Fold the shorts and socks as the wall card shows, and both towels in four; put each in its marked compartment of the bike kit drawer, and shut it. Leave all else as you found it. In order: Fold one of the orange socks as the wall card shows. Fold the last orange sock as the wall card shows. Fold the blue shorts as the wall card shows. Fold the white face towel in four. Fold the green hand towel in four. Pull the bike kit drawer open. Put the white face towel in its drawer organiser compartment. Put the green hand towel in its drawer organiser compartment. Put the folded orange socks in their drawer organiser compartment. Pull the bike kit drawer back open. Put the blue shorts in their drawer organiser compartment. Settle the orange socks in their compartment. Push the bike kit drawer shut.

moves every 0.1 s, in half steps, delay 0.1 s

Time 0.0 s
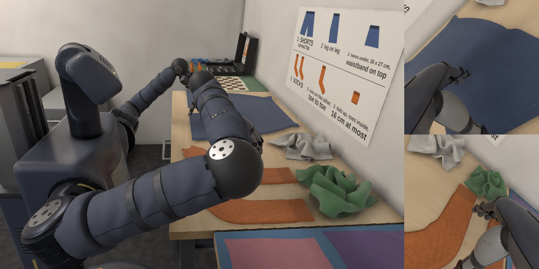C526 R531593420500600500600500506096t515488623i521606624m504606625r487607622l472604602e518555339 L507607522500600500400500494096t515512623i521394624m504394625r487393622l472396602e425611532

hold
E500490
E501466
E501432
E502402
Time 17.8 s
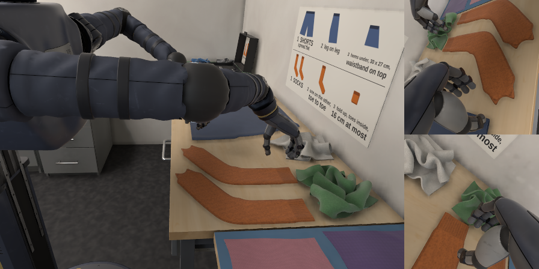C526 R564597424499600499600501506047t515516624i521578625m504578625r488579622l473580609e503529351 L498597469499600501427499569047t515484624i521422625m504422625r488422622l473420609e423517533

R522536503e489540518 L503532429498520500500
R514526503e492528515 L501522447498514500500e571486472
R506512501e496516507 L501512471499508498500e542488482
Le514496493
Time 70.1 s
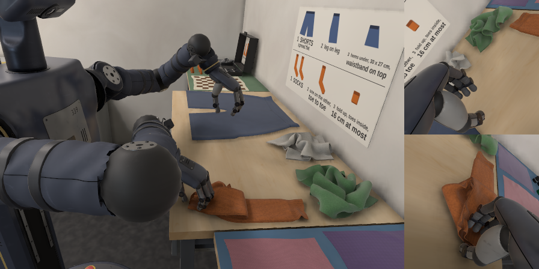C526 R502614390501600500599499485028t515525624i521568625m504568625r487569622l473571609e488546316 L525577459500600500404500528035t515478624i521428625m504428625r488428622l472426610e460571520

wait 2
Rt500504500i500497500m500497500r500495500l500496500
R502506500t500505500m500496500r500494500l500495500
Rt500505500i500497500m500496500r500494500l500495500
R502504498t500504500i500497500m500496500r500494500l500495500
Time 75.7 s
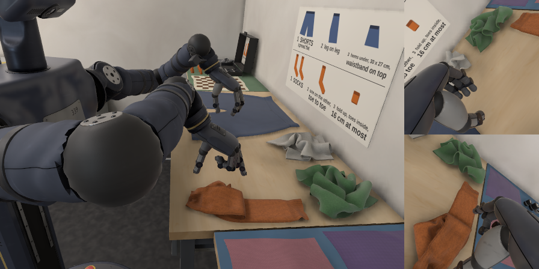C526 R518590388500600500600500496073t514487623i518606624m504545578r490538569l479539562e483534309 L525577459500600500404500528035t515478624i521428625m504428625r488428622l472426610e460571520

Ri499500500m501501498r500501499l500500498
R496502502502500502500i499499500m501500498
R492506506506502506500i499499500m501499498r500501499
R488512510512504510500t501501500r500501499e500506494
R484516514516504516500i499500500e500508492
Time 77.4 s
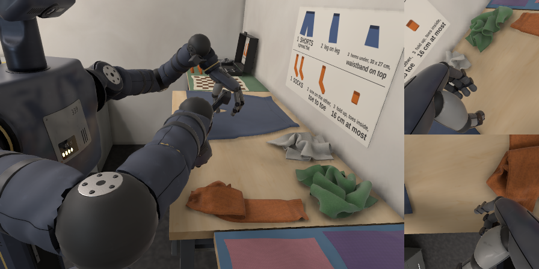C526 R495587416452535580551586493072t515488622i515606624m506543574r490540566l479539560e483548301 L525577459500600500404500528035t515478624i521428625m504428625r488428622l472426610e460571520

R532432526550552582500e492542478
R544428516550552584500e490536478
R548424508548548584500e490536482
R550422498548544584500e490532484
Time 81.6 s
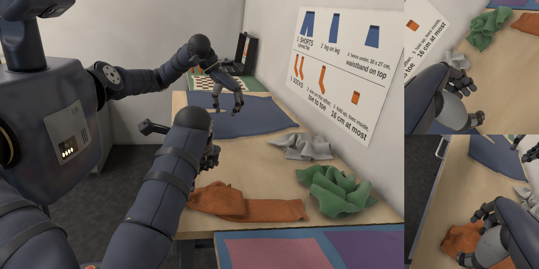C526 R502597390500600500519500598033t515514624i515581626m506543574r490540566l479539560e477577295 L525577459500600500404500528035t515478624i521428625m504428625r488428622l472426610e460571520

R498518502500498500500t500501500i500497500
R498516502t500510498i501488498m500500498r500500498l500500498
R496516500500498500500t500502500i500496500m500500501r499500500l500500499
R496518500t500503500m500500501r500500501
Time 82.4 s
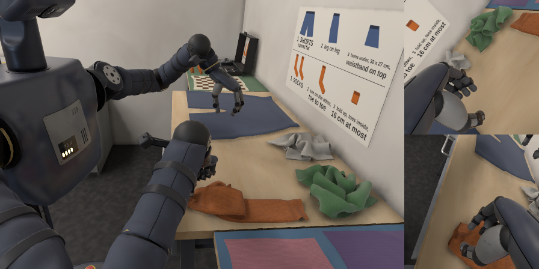C526 R501605390500600500516500599014t515526624i516567625m506543574r490540565l478539559e475581295 L525577459500600500404500528035t515478624i521428625m504428625r488428622l472426610e460571520

R498514502500498500500t500499500
R498510500
R498506500
R498504500
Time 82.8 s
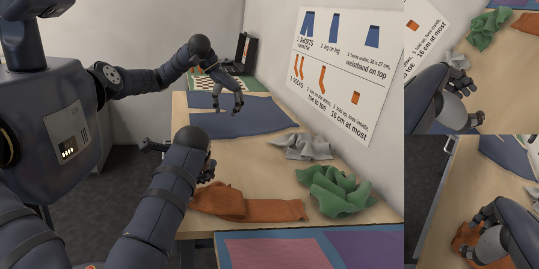C526 R501608391500600500515500599018t515524625i515570626m506543574r490540566l478539560e475583295 L525577459500600500404500528035t515478624i521428625m504428625r488428622l472426610e460571520

hold
hold
hold
R500508500
R500516498
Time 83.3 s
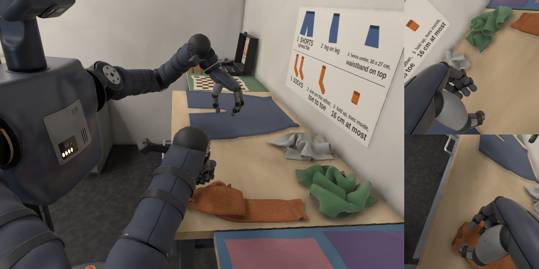C526 R501608391500600500515500599018t515524625i515570626m506543574r490540566l478539560e475583295 L525577459500600500404500528035t515478624i521428625m504428625r488428622l472426610e460571520

R500518498
R502518498
R502520500
R500518500
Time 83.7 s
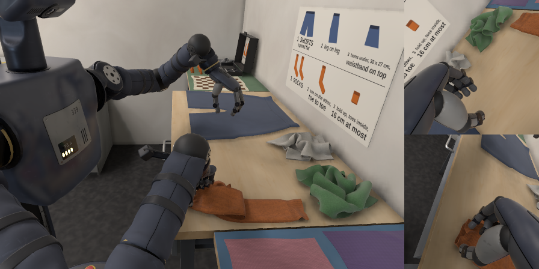C526 R501613390500600500515500599018t515524625i515570626m506543574r490540566l478539560e474585295 L525577459500600500404500528035t515478624i521428625m504428625r488428622l472426610e460571520

R500510500
hold
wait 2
Rt500506500i500495500
hold
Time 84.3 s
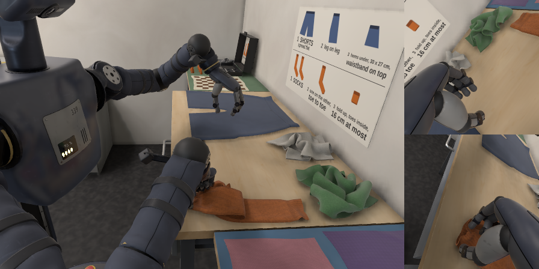C526 R501614391500600500515500599017t515524625i515569625m506543574r490540566l478539560e473586294 L525577459500600500404500528035t515478624i521428625m504428625r488428622l472426610e460571520

Rt500506500i500494500
Rt500505500i501494500
Rt500504500i501494500
Rt500505500i501493500
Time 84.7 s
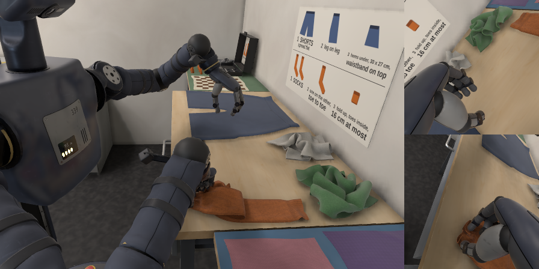C526 R501614391500600500515500599008t515531625i515564626m506543574r490540566l478539560e473586294 L525577459500600500404500528035t515478624i521428625m504428625r488428622l472426610e460571520

R498504498t500505500i501494500
Rt500505500i501493500
Rt500505500i501493500
Rt500506500i501492499
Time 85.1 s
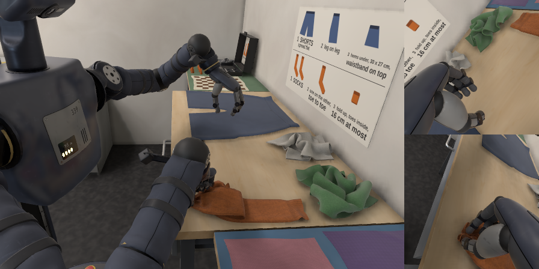C526 R501614391500600500515500599000t515536625i516558626m506543574r490540566l478539560e473586294 L525577459500600500404500528035t515478624i521428625m504428625r488428622l472426610e460571520

Rt500506500i501491498
Rt500508499i501494498
Rt500509497i501491497
Rt501519492i503479492m500500498r500500498l501500498
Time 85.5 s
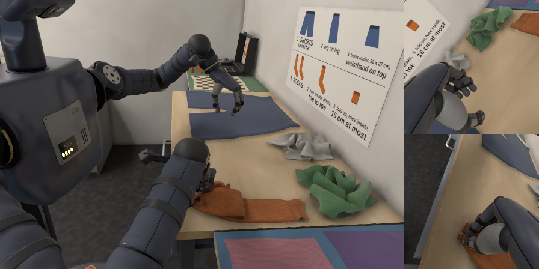C526 R501614390500600500515500599000t515538626i516555626m506543574r490540566l478539560e473586294 L525577459500600500404500528035t515478624i521428625m504428625r488428622l472426610e460571520

Rt503530486i506470485m500500497r500500497
Rt503534484i506467483m500500497l501500497
Rm500500497r500500497
Rm500500497r500500497l501500497
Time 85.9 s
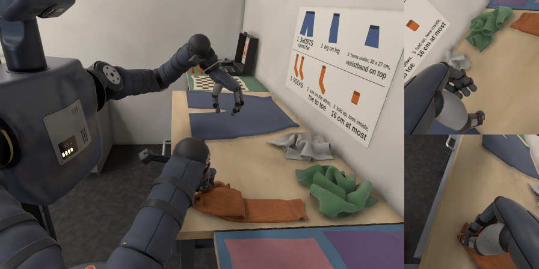C526 R501614390500600500515500599000t515538625i516553626m506543571r490540563l479539557e473586294 L525577459500600500404500528035t515478624i521428625m504428625r488428622l472426610e460571520

Rm500500497r500500497
Rm500500497r500500497l500500498
Rm500500497r500500497l500500498
Rm500500497l500500498
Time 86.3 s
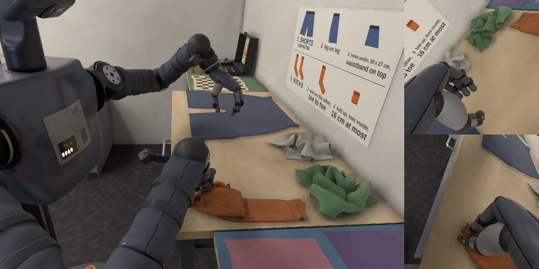C526 R501614390500600500515500599000t515539625i516553626m506543568r491540560l479539555e473586294 L525577459500600500404500528035t515478624i521428625m504428625r488428622l472426610e460571520

Rm500500497r500501498l500501498
Rm500501498
Rm500501498r499501499l500501499
Rm500501499r499501499l500501499
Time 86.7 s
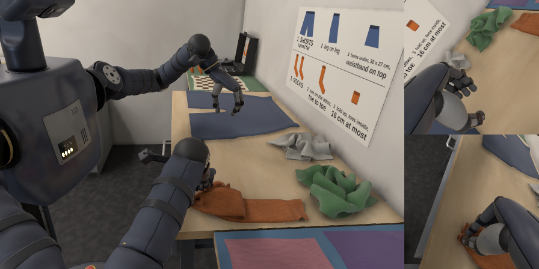C526 R501614390500600500515500599000t515539625i516553626m506544563r490541557l479541552e473586294 L525577459500600500404500528035t515478624i521428625m504428625r488428622l472426610e460571520

hold
Rr500501499l500501499
Rr500502499
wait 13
R500502500
R502494500
R504482498
R508468498
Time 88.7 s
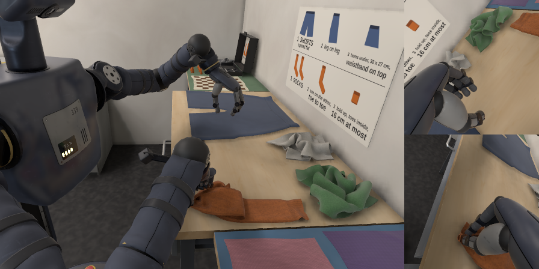C526 R501614390500600500515500599000t515539625i516553626m506545563r490543556l478542551e473586294 L525577459500600500404500528035t515478624i521428625m504428625r488428622l472426610e460571520

R510460498
R512458498
R516460498
R520462498500502500500
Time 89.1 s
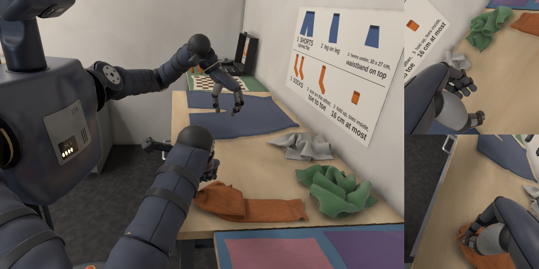C526 R504605390500600500515500599000t515539625i516554626m506545563r490543556l478542551e476580295 L525577459500600500404500528035t515478624i521428625m504428625r488428622l472426610e460571520

R522462498
R526464496500502500500
R530466496500502500500
R530470498500502500500
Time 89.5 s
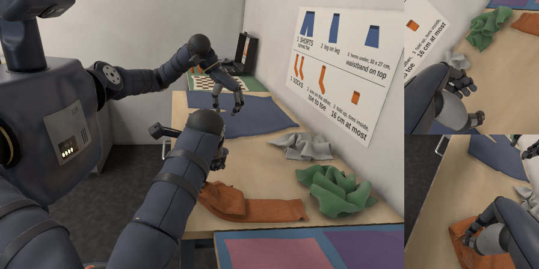C526 R508597389500600500516500599000t515539625i516554626m506545563r490543556l478542551e478577297 L525577459500600500404500528035t515478624i521428625m504428625r488428622l472426610e460571520

R528474498500502500500
R524482498500502500500
R518488498500502500500
R508492498
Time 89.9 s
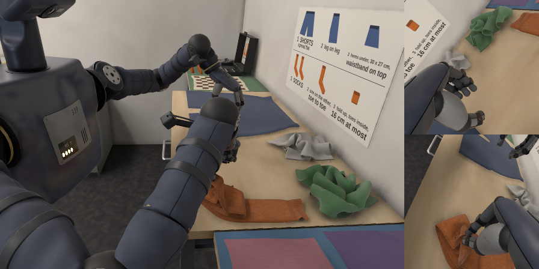C526 R515592389500600500518500598000t515539625i516554626m506545563r490543556l478542551e480573299 L525577459500600500404500528035t515478624i521428625m504428625r488428622l472426610e460571520

hold
R500500500
hold
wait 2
R510496500500502500500 L496502492500504500500t500501500i500499500m500498500r500499500l500498500
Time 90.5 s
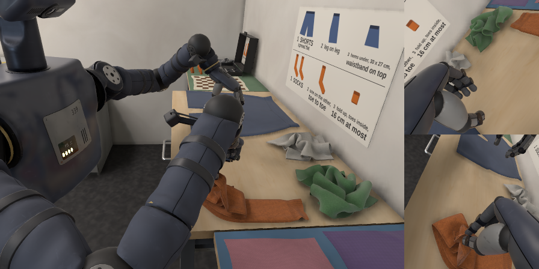C526 R515591389500600500518500598000t515539625i516554626m506545563r490543556l478542551e480573299 L525577459500600500404500528035t515478624i521428625m504428625r488428622l472426610e460571520

R524490498500504500500 L494504482500506500500
R538484496500506500500 L492506472500508500500m500499500
R548484496500506500500 L488508466500510500500r500499500
R552486496500506500500 L486510462500512500500
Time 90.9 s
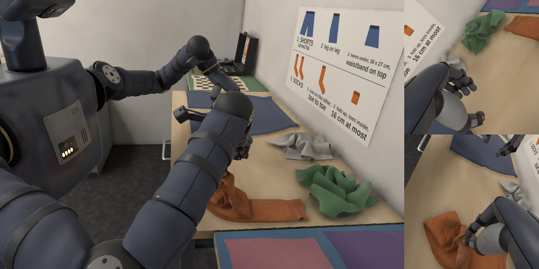C526 R522589388499600500521500598000t515539625i516554626m506545563r490543556l478542551e482571301 L523578454500600500405500533037t515479624i521427625m504427625r488427622l472425610e462573519

R550488498500508498500 L488510462500512500500
R548490498500508498500e510480516 L488510462500512500500
R548494498500508500500 L488512460498512500500
R548498498500508500500 L488514460498512500500
